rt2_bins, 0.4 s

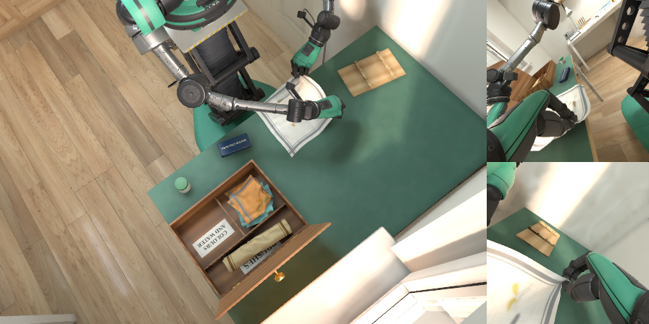R 524 168 872, 8 26 -96, 24 93 27, 0, tips 15 46 122, 24 55 124, 6 52 123, -10 43 56, -22 41 51. L 317 169 871, 5 -21 -98, -17 96 -22, 0, tips 15 -44 125, 26 -49 125, 8 -51 127, -10 -43 56, -22 -42 51. Base. Camera 960 -348 2203, -34 11 -93, 58 81 -12

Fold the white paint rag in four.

0 129 104 146 133 126 128 255 128 128 128 128 128 128 128 128 128 128 128 128 128 128 128 128 104 146 144 131 128 255 128 128 128 128 128 128 128 128 128 128 128 128 128 128 128 128 128 128
